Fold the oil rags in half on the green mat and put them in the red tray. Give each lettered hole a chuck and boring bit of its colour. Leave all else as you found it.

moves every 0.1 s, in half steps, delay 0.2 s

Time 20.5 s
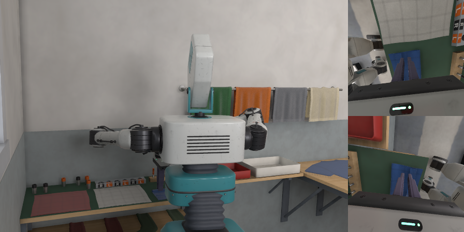C508 R530646659495599509535510407013e604554661 L485646643498600509465490593013e414576618

R497518501498500493500 L502518505494500504500
R497518501499500491500 L501518503494500504500
R497516501499500491500 L500516500
R498514499 L502514501496500505500
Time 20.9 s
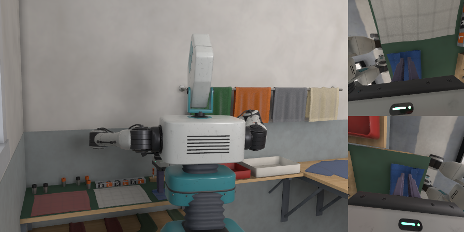C508 R529650660496600501535502406013e602557662 L485650645501600503465498594013e414578618

hold
L500502500
hold
hold
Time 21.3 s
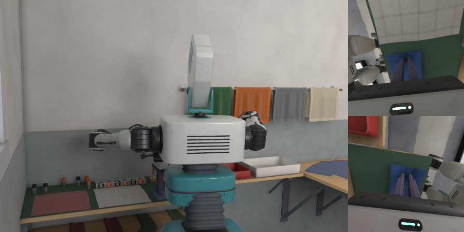C508 R529653660497600499535500406013e601558662 L485653645503600501465500594013e414579617

R501502498503500493505 L500502500497500507506
hold
hold
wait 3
R501502498503500493506 L501500498497500507506
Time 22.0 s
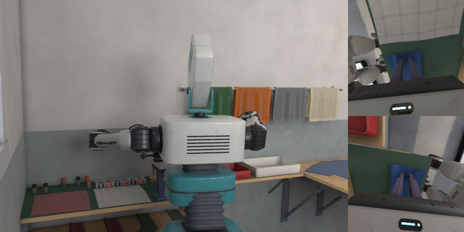C508 R529653660497600499535500406018e601558662 L485653645503600501465500594018e414579617

R502502494 L501500496
R503502493503500493506 L502502494497500507505
R503502493 L503502493
R503502493503500493505 L504502491497498507506
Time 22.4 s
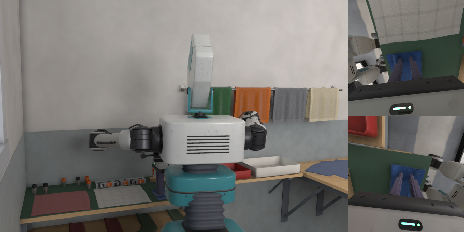C508 R529653660497600499534500406030e601558662 L485653645503600501465500594029e414579617

R504502491 L504502491
R504502491503498493506 L503502493497500507505
R504502491 L503502493
R503502493503500493506 L503502493497500507506
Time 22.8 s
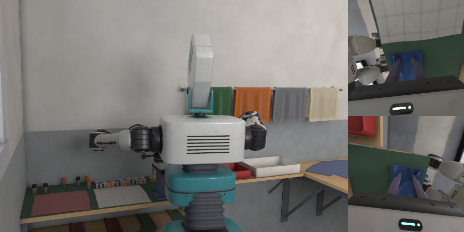C508 R529653658497600499534500406040e602558662 L486653643503600501465500594040e414580617

R503502493 L503502493
R504502491503500493505 L502502490497500507505
R504502491 L502502490
R504502491501500492506 L503502493497500507506
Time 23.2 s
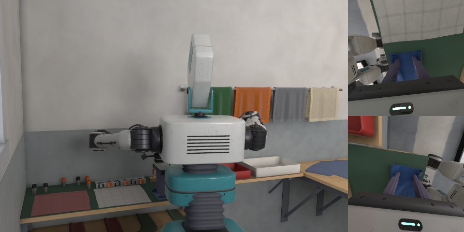C508 R530653657496600499535501406051e602558662 L486653642503600501465500594051e414580617

R504502491 L503502493
R503502493503500493506 L504502491497500507506
R505502493 L504502491
R505502491 L504502491
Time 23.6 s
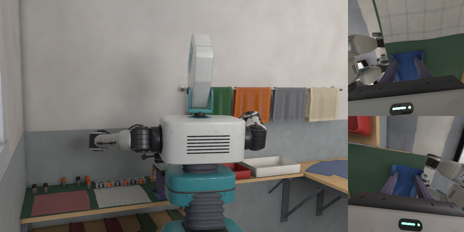C508 R530653656497600499535500406063e602558662 L487653641503600501465500594063e414580617

R504502491 L502502490
hold
hold
hold
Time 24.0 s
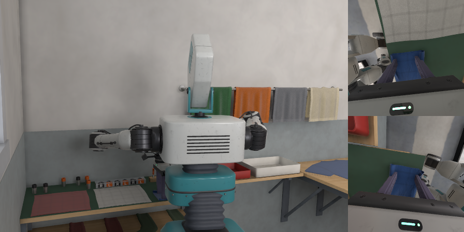C508 R531653654496600499535500406063e603558662 L487653640503600501465500594063e414580617

R503492499 L500492496e513488516
R504482500 L497482497
R506478502 L496476499
R506478502503500493492 L496478500498500506492
R507484505500500494500 L492482503
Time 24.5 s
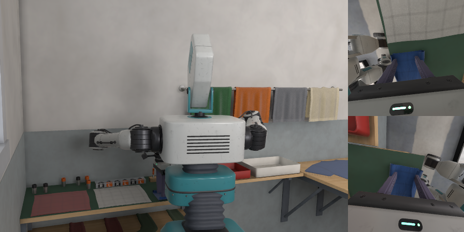C508 R531651654497600499535500406063e603557662 L487651639502600500465500594063e414579618

R505490508498500493484 L491488507497500503484
R504492517498500495500 L489492513495500502500
R502492522497500497492 L485494518496500500492
R500494528497500497500 L482494523496500500500
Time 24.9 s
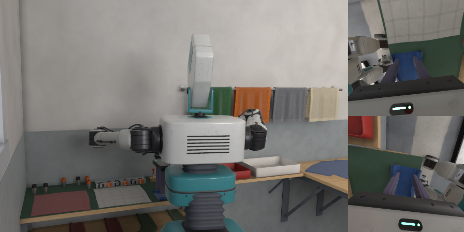C508 R532648655499600498535499406047e603555662 L486647640501600499465501594047e413576618

R497496531497500497494 L483496528496500500494
R496498533 L482498530496500499500
R496498533498500499495 L482498530496500499495
R495498530498500499500 L483498528
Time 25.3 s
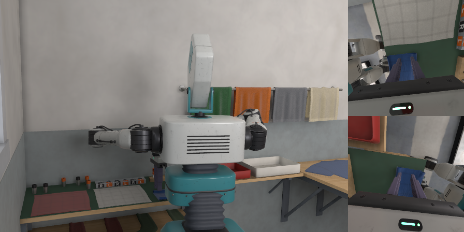C508 R532646661502600496535495406033e602555662 L482646645501600495465505593033e413575617

R497500525498500499500 L486500525498500499500
R499502515498500499500 L492500516
hold
hold
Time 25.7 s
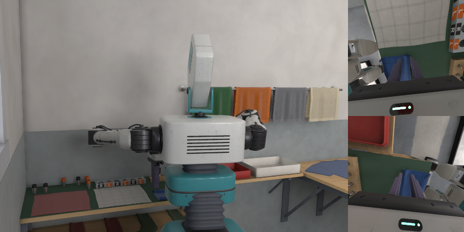C508 R531646667502600494535494406028e601556662 L479646650502600493465507593028e413575617

hold
R500506500 L503506499
R500512500 L503514499
R501516498 L501518498
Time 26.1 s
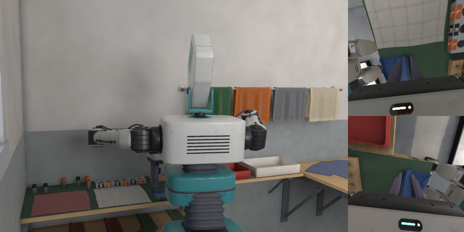C508 R531646668503600493535493406028e600557662 L478646652502600493465507593028e413575617

R501518498 L501520498
R501522498e497504501 L501520498502500501500
R499522497 L503520499
R499516497 L503518499
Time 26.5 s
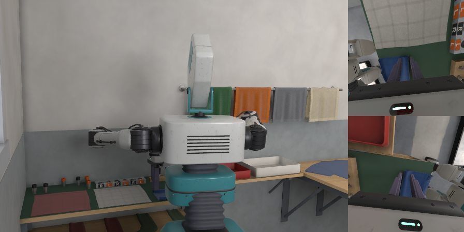C508 R531649668503600494535493406028e600558663 L479649651502600493465507593028e413577617

R501514498 L501514498
L500508500
R500502500
hold
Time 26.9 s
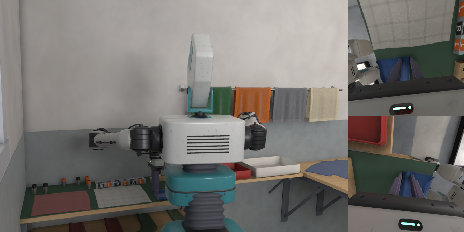C508 R531653668503600494535493406028e599560663 L479653651502600494465507593028e413579617

hold
R500500500500500500495 L500502500500500500494
hold
hold
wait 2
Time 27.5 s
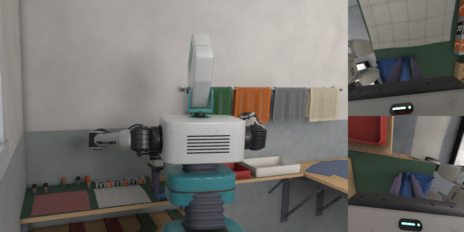C508 R531653668503600494535493406023e599560663 L479653651502600494465507593028e413579617

hold
R500500500500500500495 L500502500500500500496
R501500498 L501502498
R501502496500500500495 L501502498500500500495
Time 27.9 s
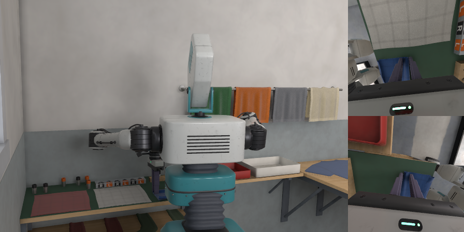C508 R531653667503600494535493406023e599560663 L479653651502600494465507593022e413579617

R501502496 L501502496
R501500496500500500496 L501502496500500500496
R502500494
R502502494500500500497 L501502496500500500496
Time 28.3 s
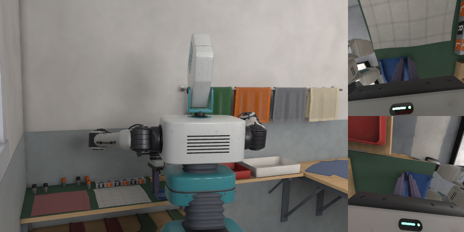C508 R531653667502600494535494406009e599560663 L479653650502600493465507593011e413579617

R501502496 L502502494
R502506494 L500502494
R503506493 L500502494
L502502494500500500500
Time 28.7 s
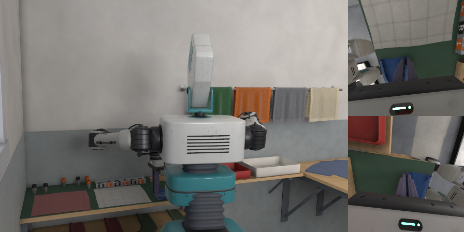C508 R531653667502600495535494406004e600559663 L480653650502600494465507593009e413579617

R505504493 L502502494
R505504493
hold
hold
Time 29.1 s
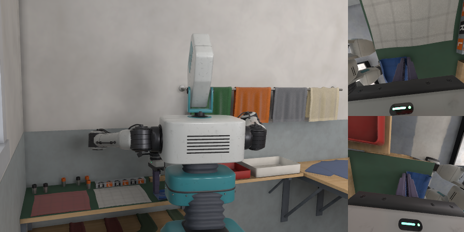C508 R531653666502600495535494406004e600559663 L480653649502600494465506593009e413579617

hold
R502496494500500500500 L500492496500500500500
R502484494 L500482494502500501500
R503474497502500501500 L502472494504500501500
R503470499504500501495 L501468496504500501500
R500466500504500501500 L501464496504500501500
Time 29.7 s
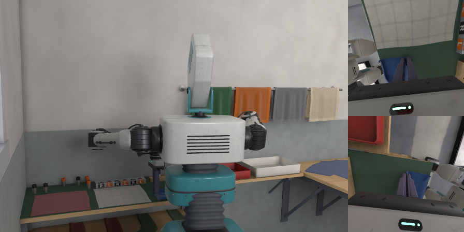C508 R532651665502600495535494406003e601558662 L480651648502600495465506594009e413578617

R500462500504500501500 L501462496504500501500
R500460500504500501500 L501460496504500501500
R500458500504500501500 L501458496504500501500
R500456500504500501500 L501456498506500502500e497472501
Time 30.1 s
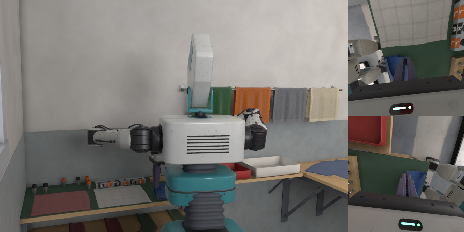C508 R532644665501600498535498406002e603554661 L480644647501600498465502594009e412574617

R499454502504500501500 L502456501506500502500e499472502
R500454504506500502500 L501454503506500502500e502474505
R500454504506500502500e509472488 L500454504506500502500e503474503
R502456505506500500500 L501456503505500504500
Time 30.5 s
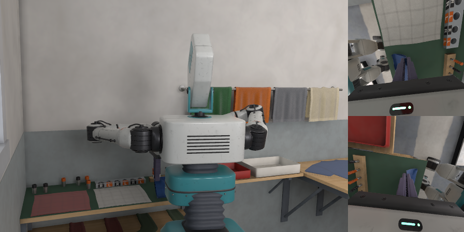C508 R532634665499600501535501406002e605548660 L481634647500600502465498594009e411569617

R501452509506500500500 L502454505506500502500
R502458507506500502500 L502458505506500502500
R501458509506500502500 L502456507506500502500
R501460509506500502500 L502458507504500501500
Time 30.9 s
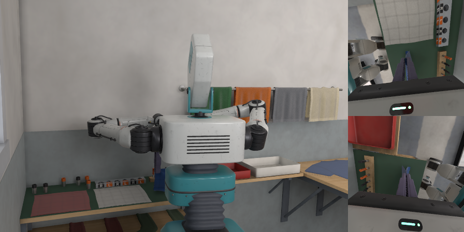C508 R532623666498600506535506406002e607543658 L481624648498600506465493593009e412564618

R500462511506500502500 L501462509504500501500
R502464511506500502500 L503466508506500502500
R503468510 L503468508
R501472509504500501500 L502472507504500501500
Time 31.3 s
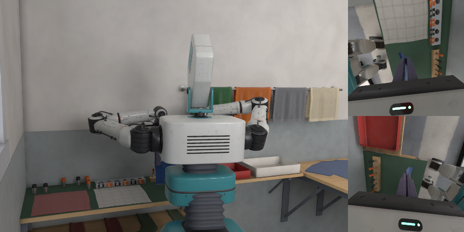C508 R532614668496599510535511407002e609539656 L481614649496599510465489593009e413559618

R500476506 L500478506504500501500
R501486503502500501500 L499488504
L499496502
hold
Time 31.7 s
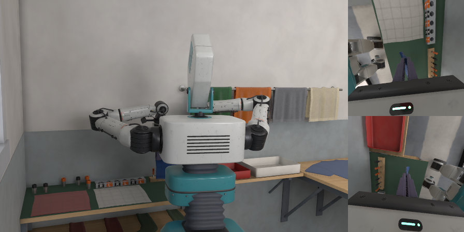C508 R533608670495599513535514407002e611537654 L482608651495599513465486593009e415555619

L500500500
hold
hold
hold
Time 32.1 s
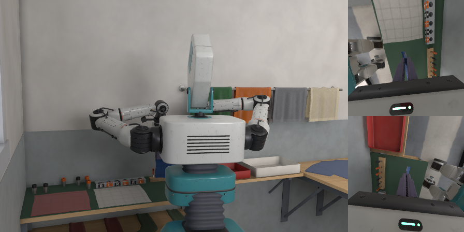C508 R533607670495599513534514407002e611536654 L482608651495599513465486593009e415555619

hold
hold
hold
B500500492
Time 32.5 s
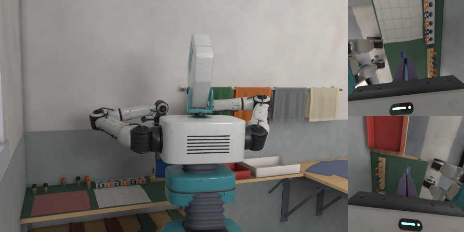C508 R533607670495599513535514407002e611536654 L482608651495599513465486593009e415555619

B500500477
L502500501 B500500460
R504500501 B500500447
L502500501 B500500439
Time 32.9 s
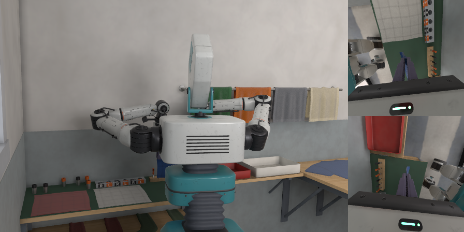C508 R534607670495599513533514407002e614536652 L483608652495599513467486593009e417555623

B500500438
B500500444
B500500456
R498500499501502498500 B500500472
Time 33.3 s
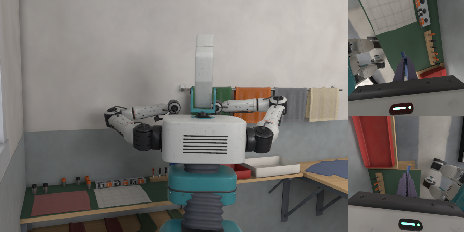C508 R555608667497599514515514402002e628537635 L501608659498599514485486598009e429555642

B500500489
R497500501 L498500499
hold
hold
